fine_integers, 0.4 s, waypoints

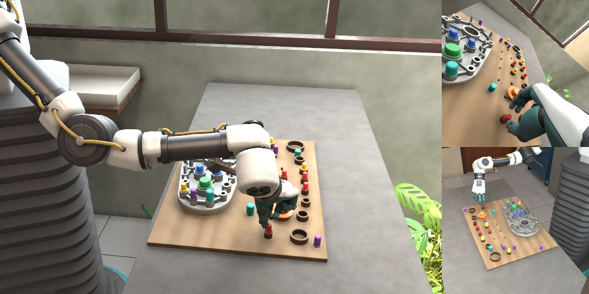R 537 -427 66, 3 3 -100, 74 67 4, 21, tips 15 29 124, 24 65 125, 6 65 125, -10 40 66, -22 39 60. Base. Camera 205 -1111 687, 26 82 -50, 95 -30 0
53717,-42717,6647,12657,28576,658,2120,1512,2890,12386,2418,6481,12519,629,6539,12539,-972,3985,6588,-2172,3912,5983,0,0,0

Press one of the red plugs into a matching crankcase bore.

53775,-42754,5480,12502,28561,671,2057,1530,2899,12385,2416,6487,12517,627,6492,12547,-976,3982,6553,-2156,3914,5990,-5,0,-1
